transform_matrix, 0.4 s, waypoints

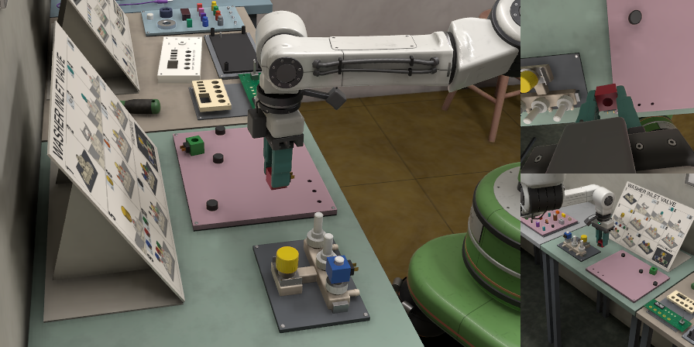R 827 -13 96, 0 0 -100, -33 -94 0, 28. Base. Camera 1449 757 744, -51 -66 -55, -80 60 2
matrix: 0.943 -0.333 0.000 0.827 -0.333 -0.943 -0.003 -0.013 0.001 0.003 -1.000 0.096; gripper: 0.028
base: 0.000 0.000 0.000

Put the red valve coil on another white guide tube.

matrix: 0.910 -0.415 0.001 0.847 -0.415 -0.910 0.005 0.134 -0.001 -0.004 -1.000 0.120; gripper: 0.001
